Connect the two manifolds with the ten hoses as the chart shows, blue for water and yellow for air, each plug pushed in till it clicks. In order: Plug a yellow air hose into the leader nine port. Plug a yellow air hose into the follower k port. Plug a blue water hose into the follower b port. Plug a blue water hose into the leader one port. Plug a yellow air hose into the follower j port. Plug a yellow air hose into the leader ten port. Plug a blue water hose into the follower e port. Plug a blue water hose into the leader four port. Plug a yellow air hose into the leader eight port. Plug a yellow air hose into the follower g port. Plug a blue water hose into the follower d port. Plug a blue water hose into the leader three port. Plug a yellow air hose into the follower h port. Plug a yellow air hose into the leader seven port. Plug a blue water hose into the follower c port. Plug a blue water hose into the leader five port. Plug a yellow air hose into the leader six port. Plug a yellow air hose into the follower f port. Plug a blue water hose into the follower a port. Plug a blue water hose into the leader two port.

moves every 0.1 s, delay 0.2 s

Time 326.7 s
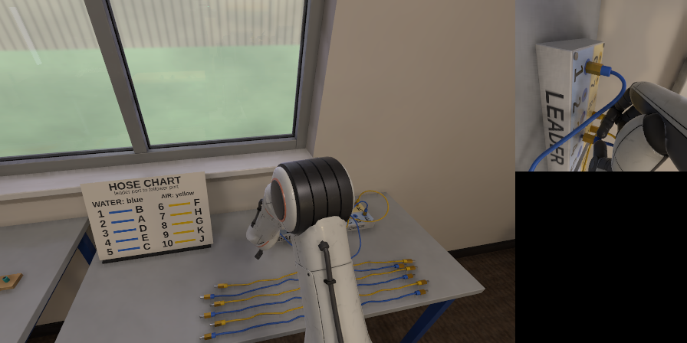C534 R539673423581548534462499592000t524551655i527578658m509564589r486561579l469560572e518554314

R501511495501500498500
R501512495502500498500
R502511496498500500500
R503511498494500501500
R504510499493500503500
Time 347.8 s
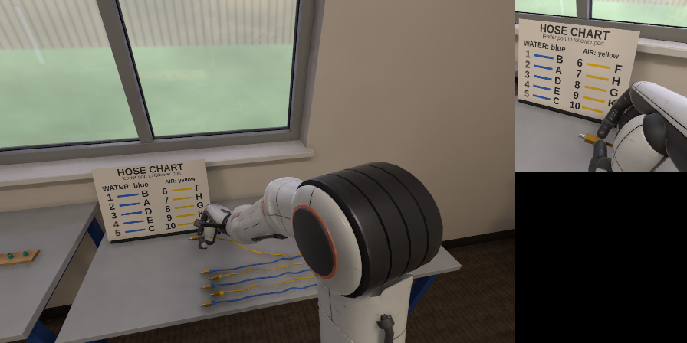C534 R449657386448586499481489598000t524551655i526578658m510564589r486561580l469559573e522539285

R521478522504493492500
R522481523504494490500
R522486523503495488500
R523489524503495486500
R523493523503495485500
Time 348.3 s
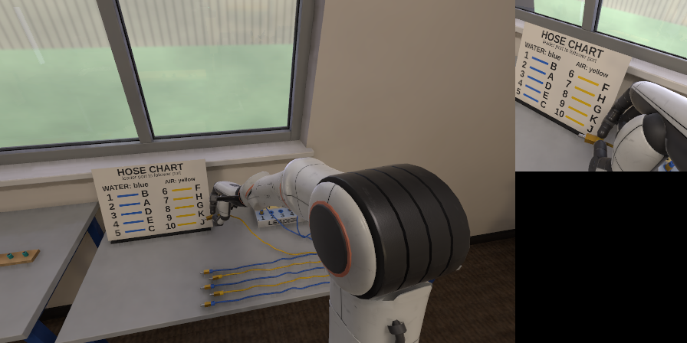C534 R460646397459591500468486594000t524551655i526578658m510564589r486561580l469559573e525538284

R523495523502496484500
R523496523503497483500
R523497524504498482500
R522498523504499481500
R521499522505499480500
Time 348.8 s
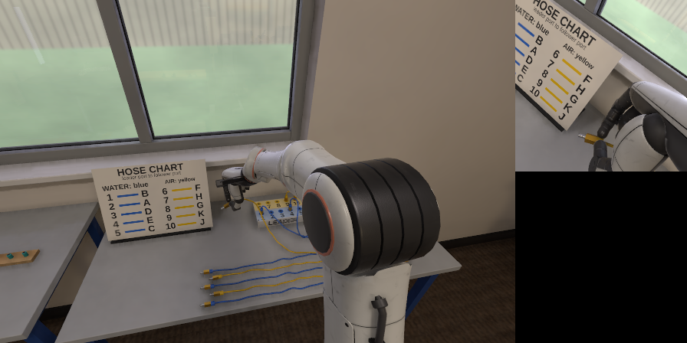C534 R475643411489599502457493590000t524551655i526578658m510564589r486561580l469559573e525540290

R521499521506499481500
R521499521506500481500
R521499522507500481500
R520499522508500482500
R521500521509500482500
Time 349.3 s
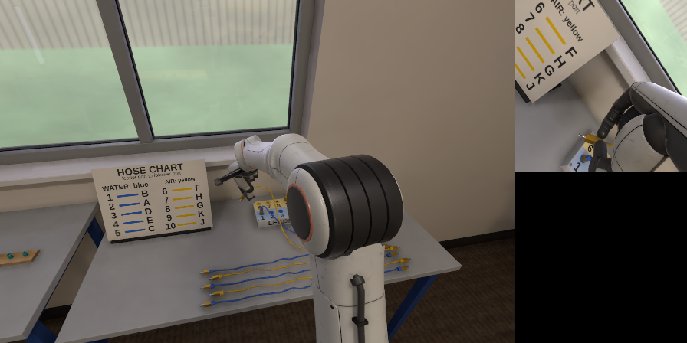C534 R489642425523597511456501590000t524551655i526578658m510564589r486561580l469559573e521543297

R521500521509500482500
R522502523510500482500
R523503524511499483500
R525505525511499483500
R527507526511498483500
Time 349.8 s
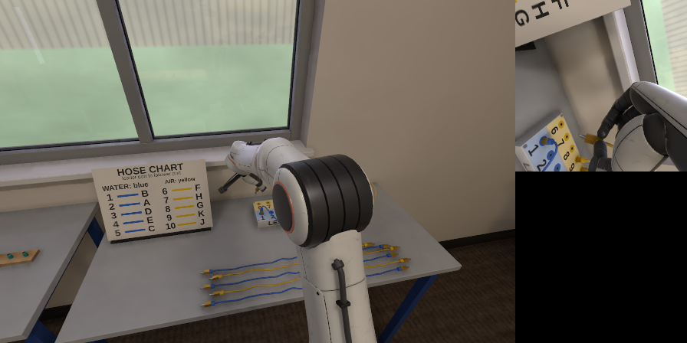C534 R502642439552582525457500590000t524551655i526578658m510564589r486561580l469559573e518547303

R528513528511497484500
R530520530510495484500
R524525525508495488500
R515526514505497493500
R507519505502498496500
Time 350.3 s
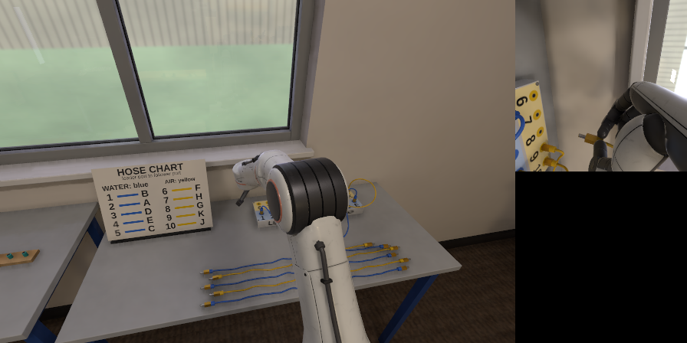C534 R518648456570559540453497588000t524551655i526578658m510564589r486561580l469559573e516555314

R503509500
hold
hold
hold
hold
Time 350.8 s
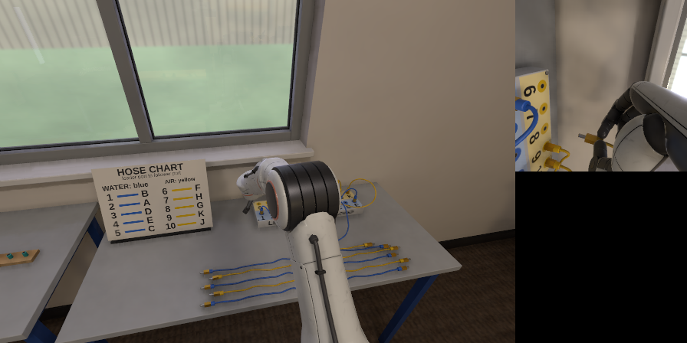C534 R521654459572554543451496587000t524551655i526578658m510564589r486561580l469559573e516559320

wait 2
R500499498
hold
R500499499
hold
R501501499
R501509499502500498500
R502519500503500496500
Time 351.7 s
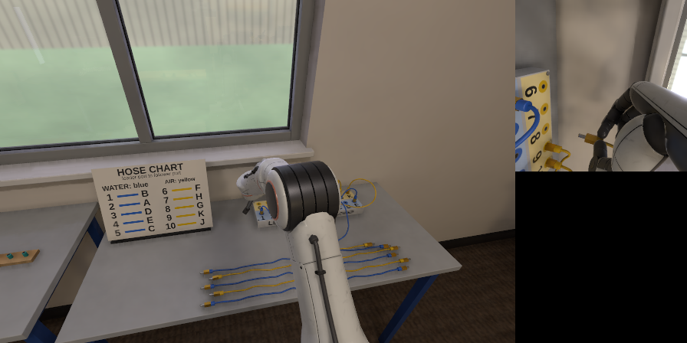C534 R521654458572554543450496587000t524551655i526578658m510564589r486561580l469559573e516559320

R502525500503500495500
R501524500503500495500
R501523499
R501522499
R501515499500500499500t504522489i505478485r499500499l501500499
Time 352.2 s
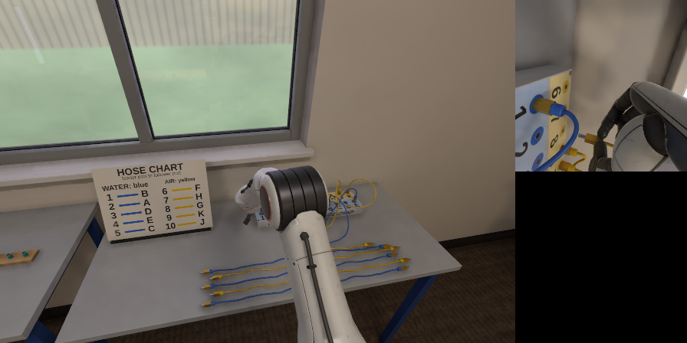C534 R521665459576547545450496587000t524551655i526578658m510564589r486561580l469559573e513565325

R500509499
R500506499
R501505499
hold
hold
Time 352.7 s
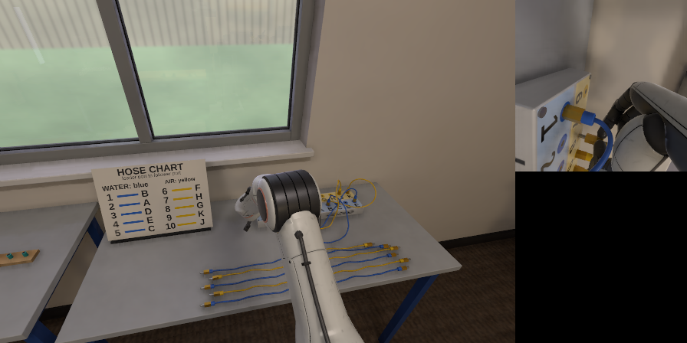C534 R521672459576546545450496587000t524552656i526578658m510564589r485561580l469559572e512569328

hold
R501504498502500499500
R500507497503500499500
R500509496503499499500t504523487i505477485
R500509497
R500510497501500499500
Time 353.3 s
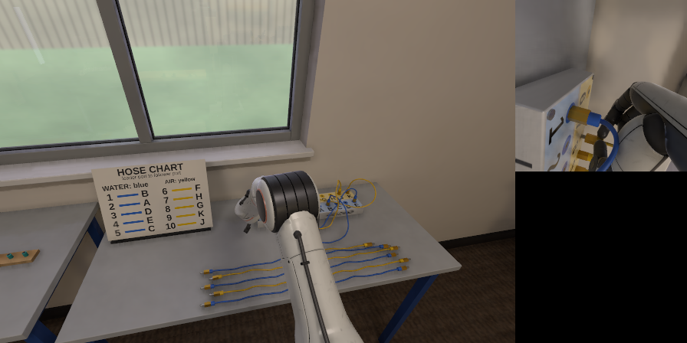C534 R521673459576545546450495587000t524552656i526578658m510564589r485561579l469559572e512571329

R501511497
R501512496502501498500
R501513495503501498500
R502514497499501499500
R502514498495501500500
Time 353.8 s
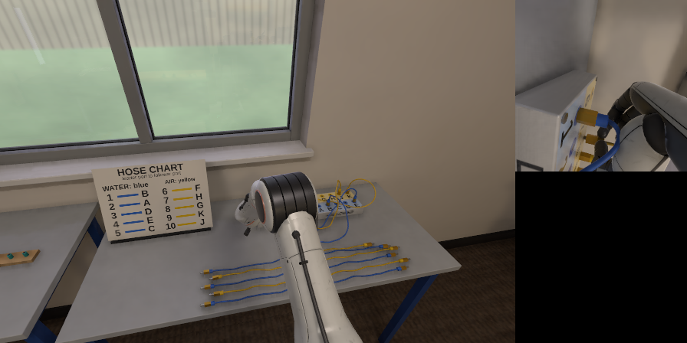C534 R521674459576542549450492586000t522552655i526579658m510564589r485561579l469559572e511572331

R503514499494501501500
R503513499495500502500
R503510498498500500500
R503506498501501498500
R503503498502501497500
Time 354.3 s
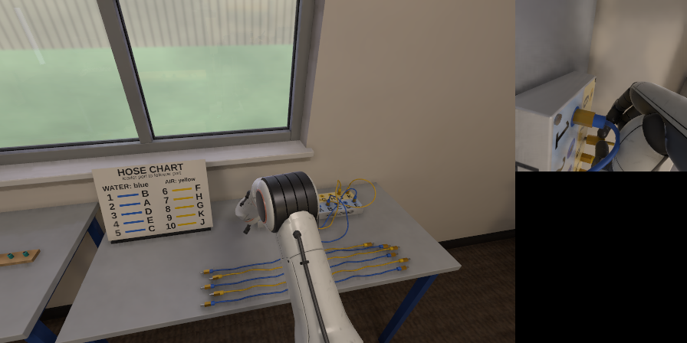C534 R521675460575547547450494586000t521552655i526579659m510564589r485561579l469559572e512571330

R503500499
R503499499
hold
hold
Rt505520489i504479486m500499501r500500501l500500501
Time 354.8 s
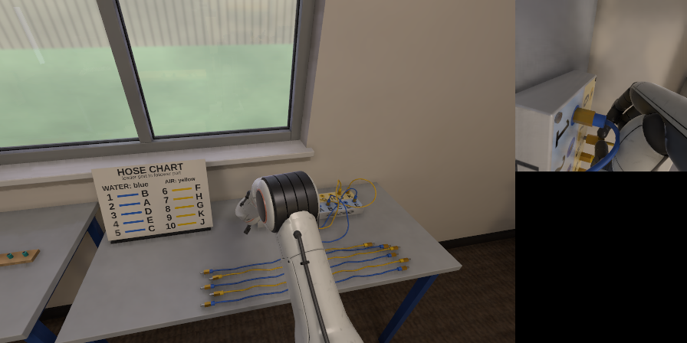C534 R521674459576545547450494586000t522552655i526579659m510564589r485561579l469559572e512571330

Rt504511494i502490492m499498507r501497504l501499502
R502500499t503500499i500502497m499499508r500499507l501498506
Rt502496500i499507498m500498511r500498508l501498506
Rt502495500i499507499m500500504l500498505
Rt501494500m500500503r500500503l500500502
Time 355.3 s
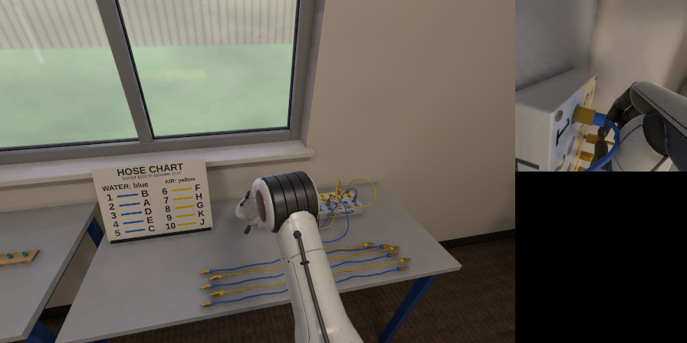C534 R521674459576545547450494586000t523552654i526580657m509562595r486559584l469558575e512571330

Rt501496500i500501500m500500503r500500503l500500502
Rm500499505r500500503l501500502
R502497500499500501500i500499500m500500503r500500503l501500502
R503492501497500504500t500501501m500501502r500499502l501500502
R504487501496500506500r500499502l500500502
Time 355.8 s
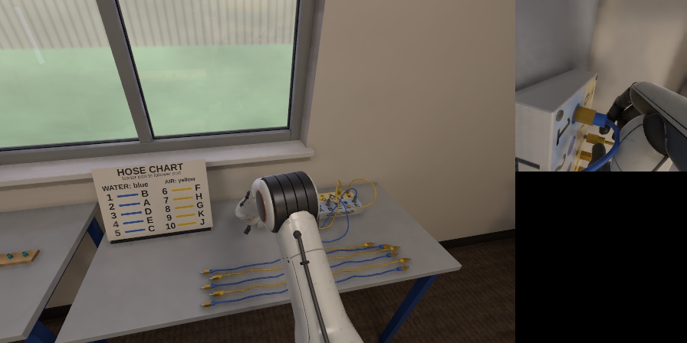C534 R521675459576545547450495586007t525546654i526586656m509561603r486558591l469557581e512571330

R504486501495499507500t500502500l500499502
R503489501496499506500
Rl501499501
Rt499501500
R500499499
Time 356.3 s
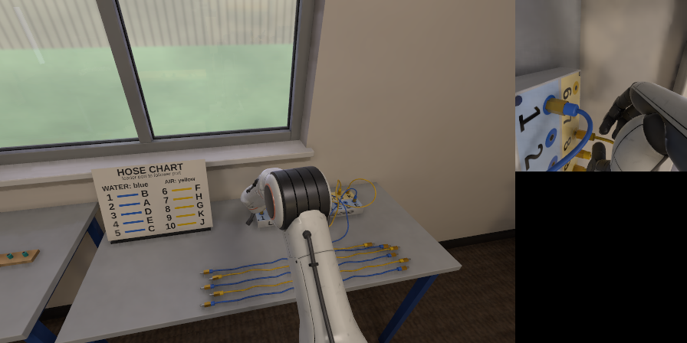C534 R523670459571556543450496586005t525547655i525586656m509562605r486557594l469556584e515566327

hold
hold
Rt500505500i500495500
hold
Rt500504500i500495500
Rt500503500i501495500
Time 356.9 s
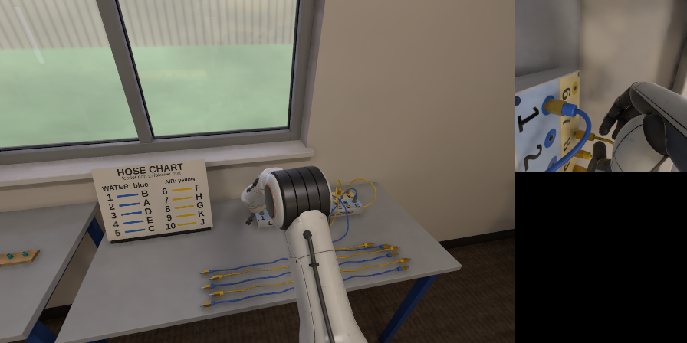C534 R523670459571556543450496586001t524550655i525583657m509562605r486557594l470555585e515566326

Rt500503500i501495500
Rt500503500i501495500
Rt500504500i500495500
Rt500505499i500494499
Rt500501499i500498499
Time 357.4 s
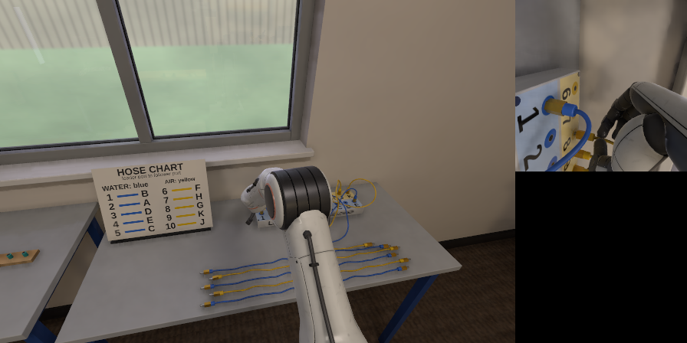C534 R523670459571556543450496586000t524554655i526577658m509562605r486557594l470555585e515566326

Rt502509495i502491495m500500498r500500498l500500498
Rt503517491i504483490m500500495r500500496l501500496
Rt504523487i505478486r500500496
R501500499m500500495r500500496l501501496
R501503499m500500496r500500496l501501496
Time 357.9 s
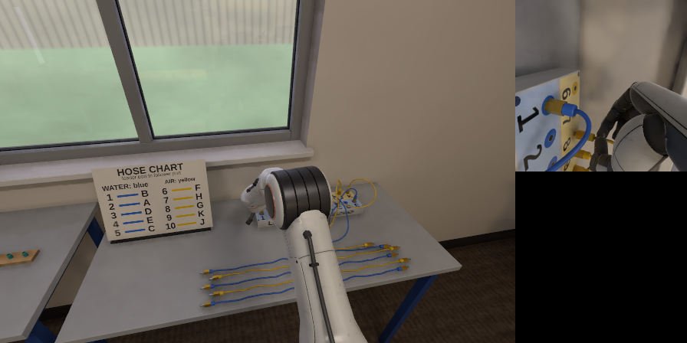C534 R523670459571556543450496586000t524557655i526574657m509562602r486557592l470555583e515566326

R501506498m500500496r500500496
R500508498m500500496r500501496l500501497
R500510497i504481488m500500496r500501496l500501497
R500512496t503520489m500500496r500501496l500501497
R500514496m500501496r499501496l500501497
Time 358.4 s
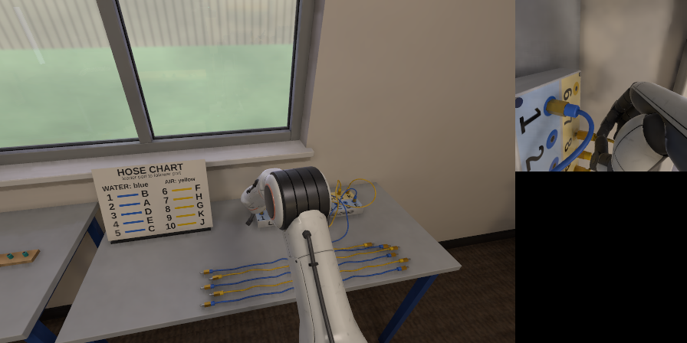C534 R522671460571556544450496586000t525558654i527573656m510562595r486557585l470557576e515566327

R500515498r499501497
R502516499m499502498r499502498l500501499
R504517497l500501499
R504517495r500502499
R503517494r500502499
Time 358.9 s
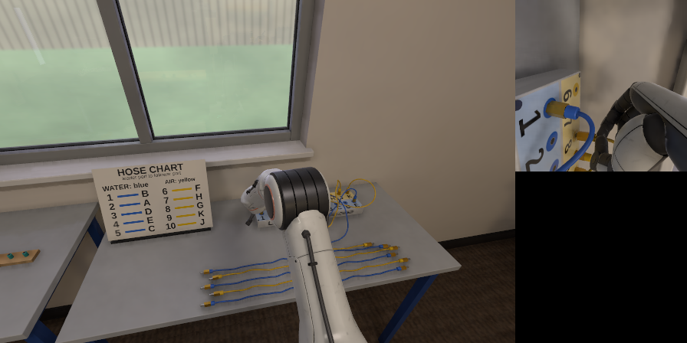C534 R522671461570556544450495586000t525558654i527573656m509564590r486559580l469559573e515567328

R501514495
R499514496
R499511497
R500506498
R500504498
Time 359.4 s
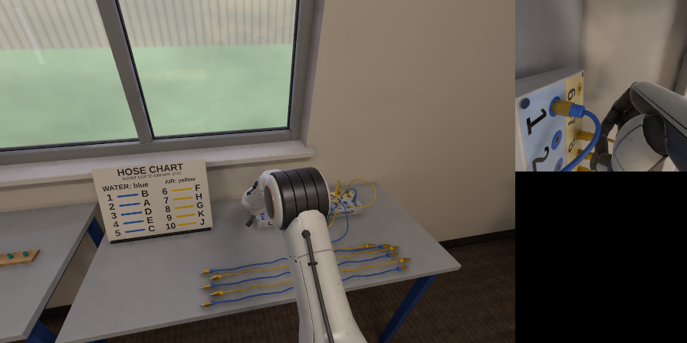C534 R522672460570556544450495586000t524558654i527573656m509564589r486561579l469559572e515567328

R500504498
R500504498
hold
hold
hold
